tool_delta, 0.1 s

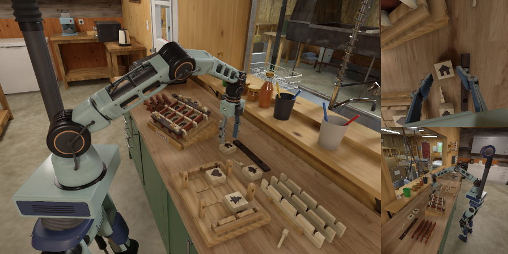R 190 573 937, 0 100 0, 81 0 58, 73. Base. Camera 650, 1 49 87, 100 -2 0

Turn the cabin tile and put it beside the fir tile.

R499500516500500500500
